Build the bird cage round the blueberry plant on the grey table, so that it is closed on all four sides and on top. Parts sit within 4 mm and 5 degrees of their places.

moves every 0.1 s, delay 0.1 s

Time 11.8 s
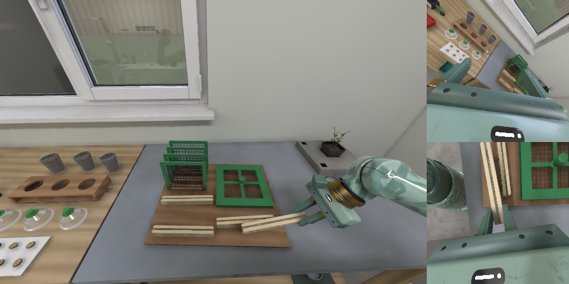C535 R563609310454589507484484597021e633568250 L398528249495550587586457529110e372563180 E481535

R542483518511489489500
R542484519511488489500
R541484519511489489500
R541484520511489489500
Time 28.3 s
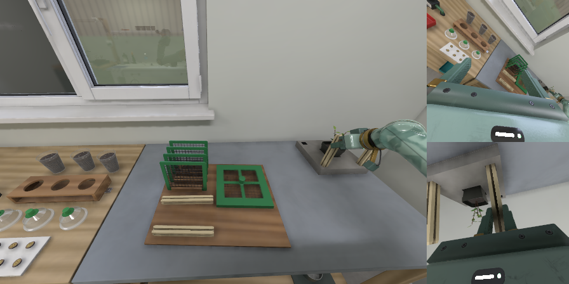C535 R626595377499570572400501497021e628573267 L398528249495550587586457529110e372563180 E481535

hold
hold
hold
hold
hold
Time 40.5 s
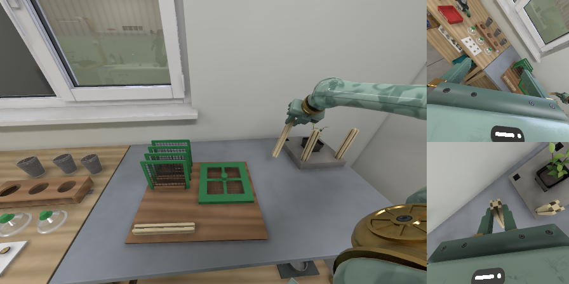C535 R585579399496578563596521480021e617527299 L396528220471550582574457552110e390563147 E465535

R535497539512489490500
R532498541513489490500
R528500542512489490500
R519502539510491492500
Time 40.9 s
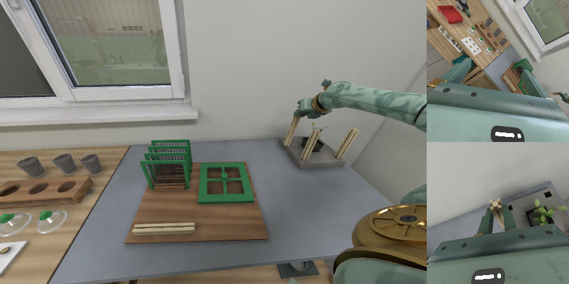C535 R600578416495566575600508499021e616534303 L396528220471550582574457552110e390563147 E465535

R509504532508493494500
R502503518505496496500
hold
R498500500
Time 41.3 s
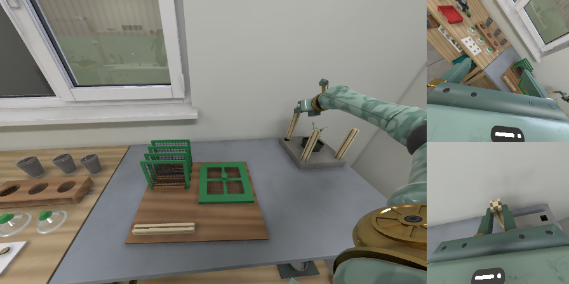C536 R605579427494559581600499508021e612545310 L396528220471550582574457552110e390563147 E465535

hold
R498502500
R497505502
R495509504499501501500
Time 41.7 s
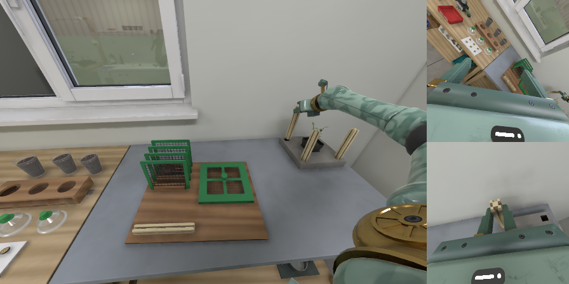C535 R604579427494559581600499508021e611545311 L396528220471550582574457552110e390563147 E465535

R497512503
R499512501
R500515500
R500521501
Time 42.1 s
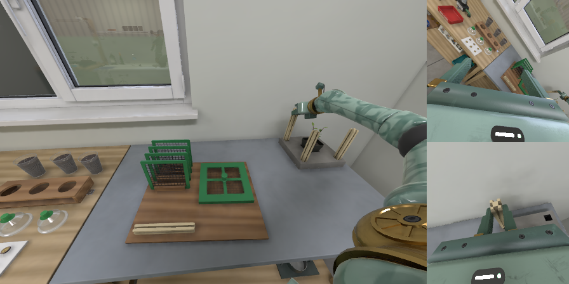C535 R603582429493558581600501507021e610547313 L396528220471549582574457552110e390563148 E465535

R500526501
R499531501
R499532501
hold
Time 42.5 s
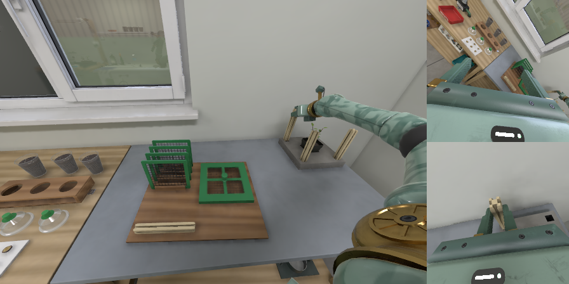C535 R604584430493555583600502507022e611547313 L396529221472549582574457552110e391563148 E465535

hold
hold
R498515501
R498507501
R499498501
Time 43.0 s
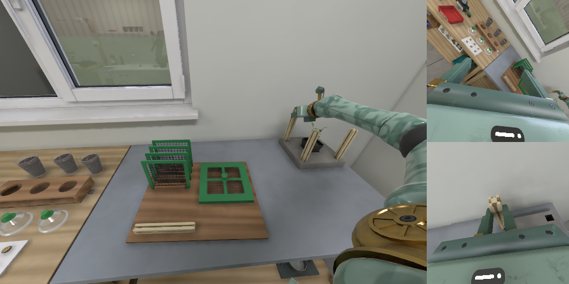C535 R604584429494556583600501507021e611547313 L396528220471549582574457552110e391563148 E465535

R499490500
R499482499
R500480499
R500488500
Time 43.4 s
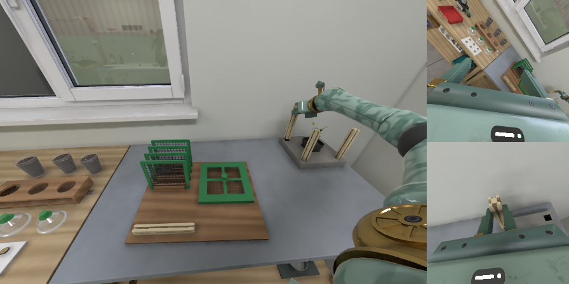C535 R603580429494560580600500507021e610547312 L397528220471550582574457552110e390563147 E465535

hold
hold
hold
hold
hold
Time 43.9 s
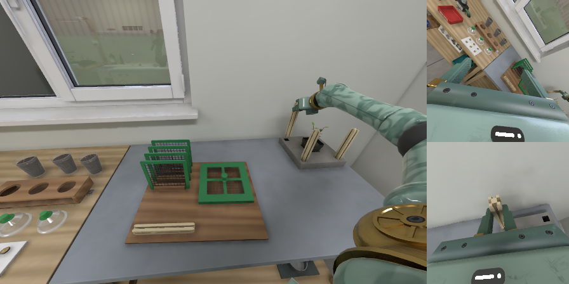C535 R603578429494559580600500507021e610547312 L396528220471550582574457552110e390563147 E465535

R501504499501500500500
R502509499502499500500
R501510499502499499500
R501509499502500499500
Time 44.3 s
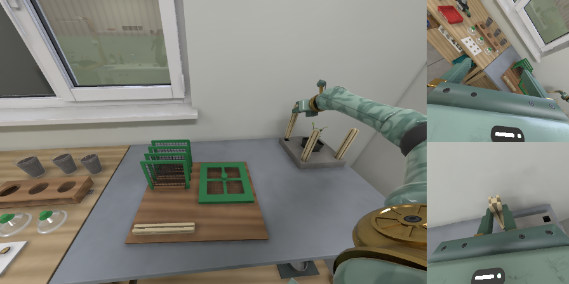C535 R603580429493558581600500508021e611546312 L396528220471550582574457552110e390563147 E465535

R501505499
hold
hold
hold
R500504500
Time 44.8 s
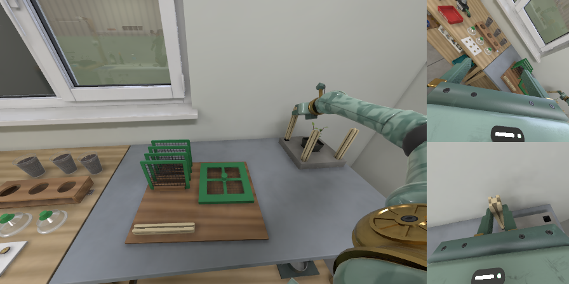C535 R604582428494557582600499508021e611546311 L396528220471550582574457552110e390563147 E465535

R499509500
R500511500
R500509500
R500505500
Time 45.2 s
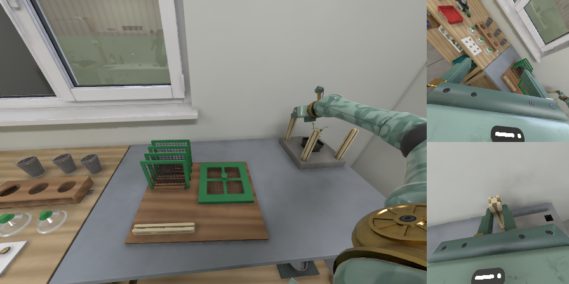C535 R604586428494557582600499508021e611547311 L396528220471550582574457552110e390563147 E465535

hold
hold
R500505500
R500510500
R500511500
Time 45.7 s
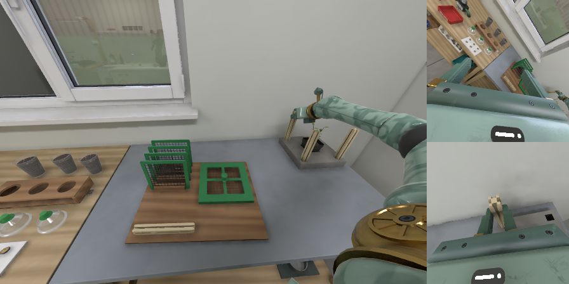C535 R604587429494557582600499508021e610548312 L396528220471550582574457552110e390563147 E465535

R500510499
R501506499
hold
hold
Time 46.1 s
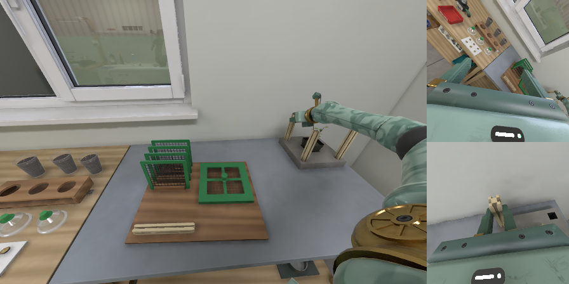C535 R604592429494556582600499508021e610549312 L396528220471550582574457552110e390563147 E465535

hold
R500501500499500500517
hold
hold
hold
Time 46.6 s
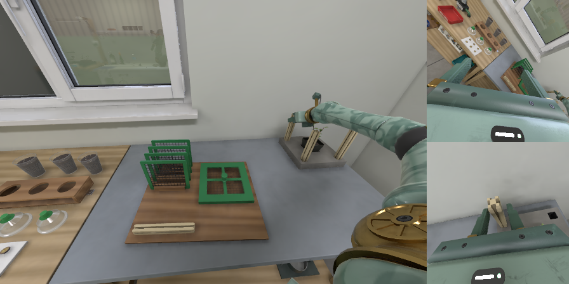C535 R604592429493557582600500508038e610549312 L396528220471550582574457552110e390563147 E465535

hold
hold
hold
hold
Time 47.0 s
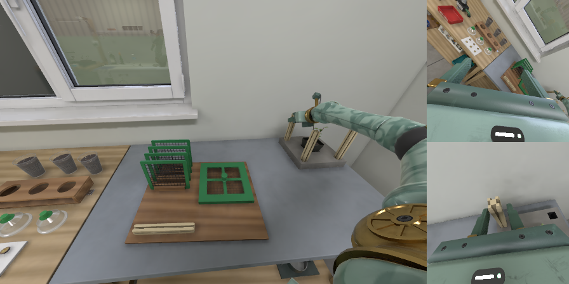C535 R604592429493557582600500508038e610549312 L396528220471550582574457552110e390563147 E465535

hold
hold
hold
hold
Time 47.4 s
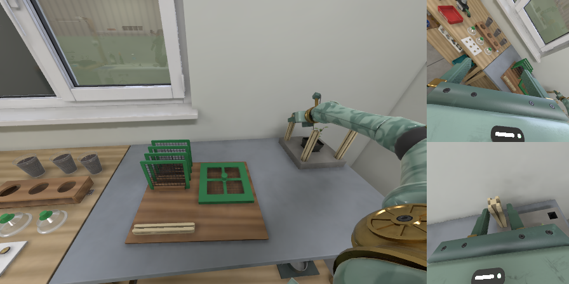C535 R604592429493557582600500508038e610549312 L396528220471550582574457552110e390563147 E465535

hold
hold
hold
hold
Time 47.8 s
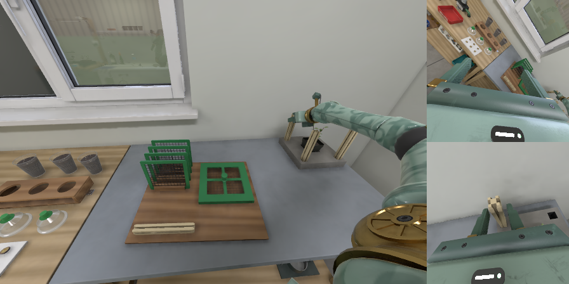C535 R604592429493557582600500508038e610549312 L396528220471550582574457552110e390563147 E465535

hold
hold
R500487500
R499473500
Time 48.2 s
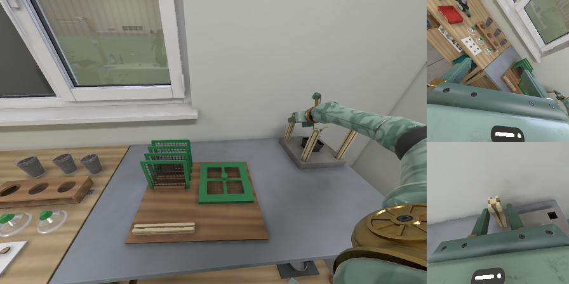C535 R604592429493557582600500508038e610549312 L396528220471550582574457552110e390563147 E465535

R491464498498502502500
R480462495495504505500
R468472493492507507500
R458487491490510509497
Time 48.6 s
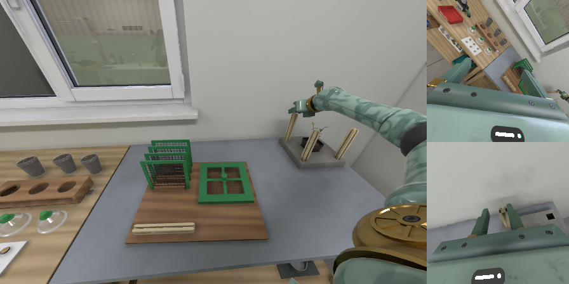C535 R601580428494559581600502506038e610546312 L396528220471550582574457552110e390563147 E465535

R454494491489511510500
R454495490489511510500e481510518
R453496489489511510500
R452497488489510510500
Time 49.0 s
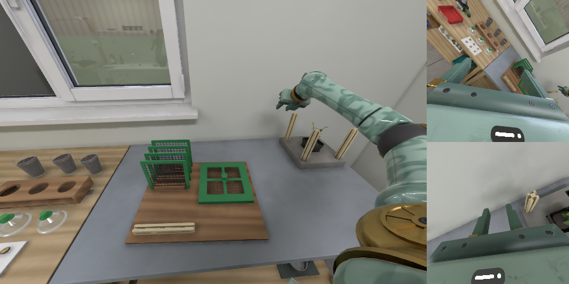C535 R580574424496571570598517487035e604550318 L396528220471550582574457552110e390563147 E465535

R452499488489510510500
R453499488489511510497
R453499487489511510500
R453499487489510510500
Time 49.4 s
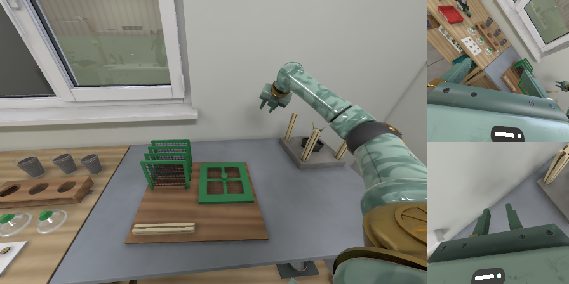C535 R559573419495581558591528468032e593554326 L396528220471550582574457552110e390563147 E465535

R453499487489510510500
R452499486488511510500
R452499486489511510500
R453500486489511510497
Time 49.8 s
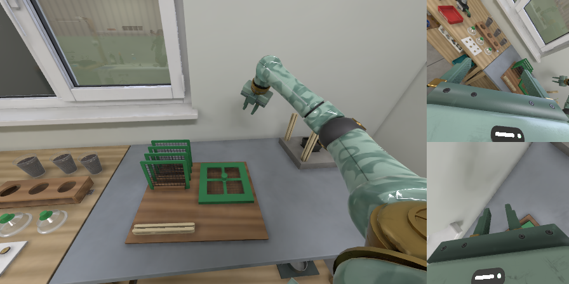C535 R537573413490589545579534449032e579554333 L396528220471550582574457552110e390563147 E465535

R453500485489510511500
R452500484489510511500
R453500484489511510500
R453500484489511510500
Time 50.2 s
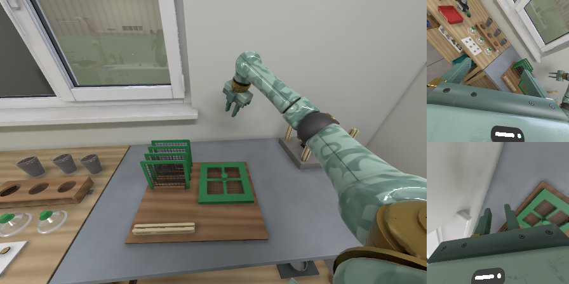C535 R519573407483593534566536434029e566553337 L396528220471550582574457552110e390563147 E465535

R453501483489510510500
R453501482490510510500
R453501482490511510500
R454502481489511511500
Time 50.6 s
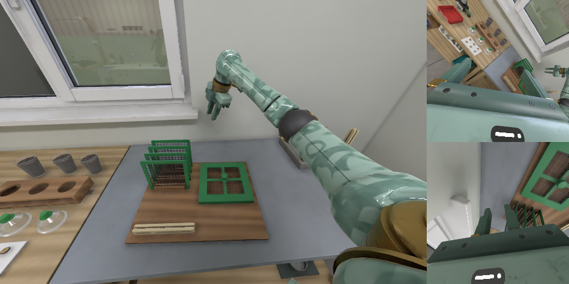C535 R498573400474594521548532418029e554551338 L396528220471550582574457552110e390563147 E465535

R454503479489510511500
R455503478489510510500
R457504476490510510500
R459506473490510510500e491509498
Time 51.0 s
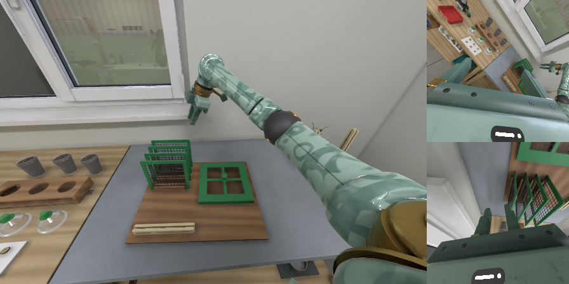C535 R474575390460591510527522406029e544553338 L396528220471550582574457552110e390563147 E465535

R463508469489510510500
R468510467489510510500
R479511469491509509500
R491510474493506507500
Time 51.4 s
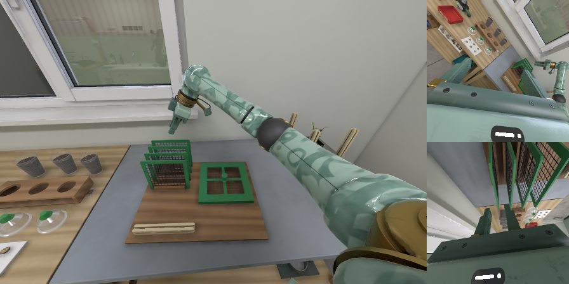C535 R459578379450586504511511401029e541558337 L396528220471550582574457552110e390563147 E465535

R498505485496503504500
hold
R501500500
hold
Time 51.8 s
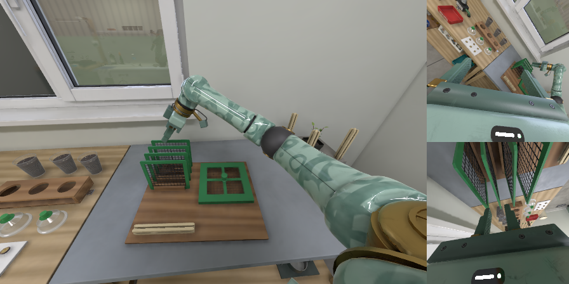C535 R454581370443582501502503400029e545563336 L396528220471550582574457552110e390563147 E465535

hold
hold
R500508499
R500517498
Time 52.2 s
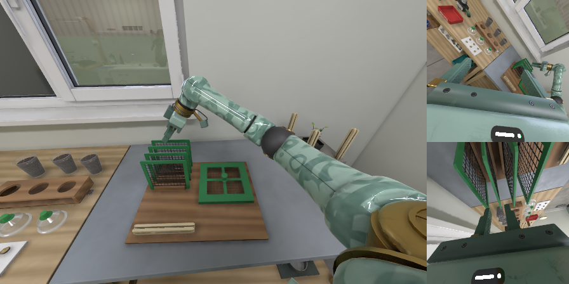C535 R455582370443582501502503400029e545563336 L396528220471550582574457552110e390563147 E465535

R501522498501500500500
R501522499
R501519499
R500515499
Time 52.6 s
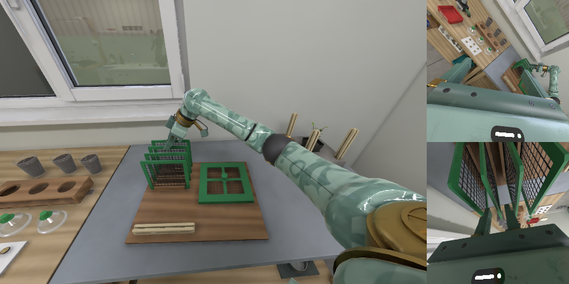C535 R455591369443582502502504400029e546568335 L396528220471550582574457552110e390563147 E465535

R500509500
hold
hold
R501499499500500500471
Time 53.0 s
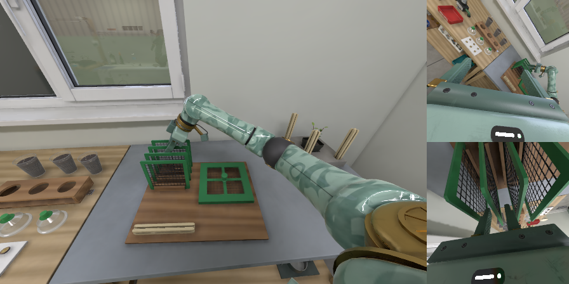C535 R455595369443582502502504400029e547570334 L396528220471550582574457552110e390563147 E465535

hold
hold
hold
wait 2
R500488499
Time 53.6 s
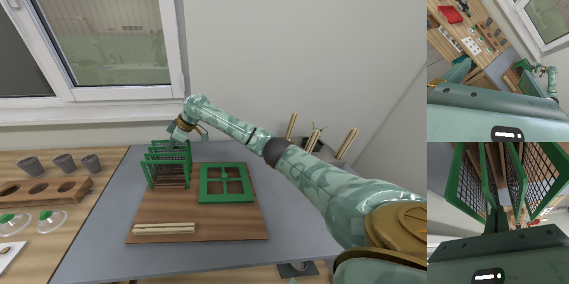C535 R455595369443582502502504400003e547570334 L396528220471550582574457552110e390563147 E465535

R503476499
R514471499
R526470500
R537470501
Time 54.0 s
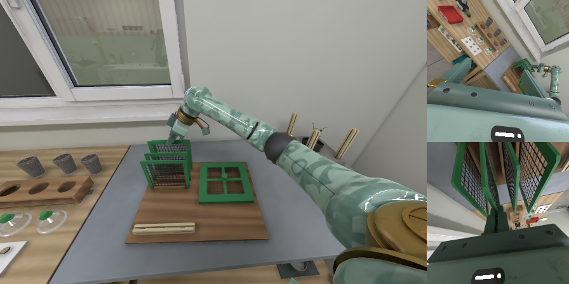C535 R456588369443582502502504400003e549566336 L396528220471550582574457552110e390563147 E465535

R543472501
R545473501
R546473501499501499500
R546474502499505499500
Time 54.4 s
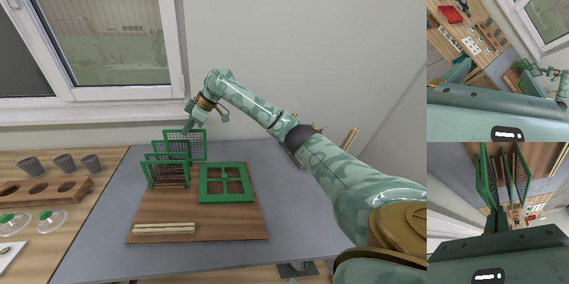C535 R475574370443582502502504400003e563560336 L396528220471550582574457552110e390563147 E465535

R547475503500509500500
R548477505500513500500
R549479506499516500500
R550482507499517500500
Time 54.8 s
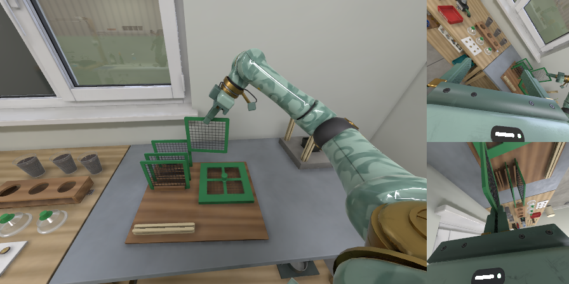C535 R496563371444582510489504401003e580554333 L396528220471550582574457552110e390563147 E465535

R551485507500517500500
R551486508500518500500
R552486509499518500500
R552487509499517500500
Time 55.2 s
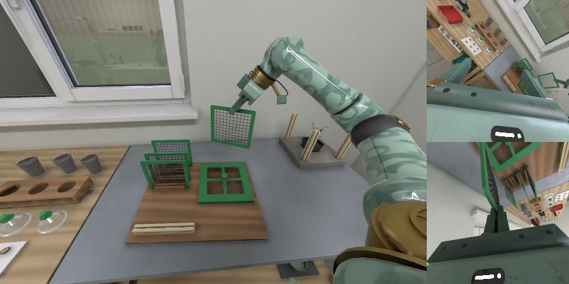C535 R518556374448582524463503407003e597548324 L396528220471550582574457552110e390563147 E465535

R551487510500517500500
R551488510500517500500
R552489511500518500500
R552489511500518500500
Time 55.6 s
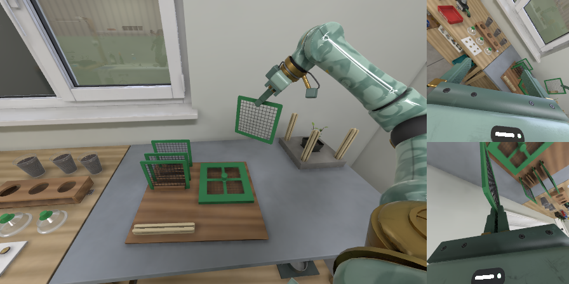C535 R541551379455582536440502420003e608543314 L396528220471550582574457552110e390563147 E465535

R552489512500517500500
R552490513500517500500
R552491514500518500500
R552491515500518500500
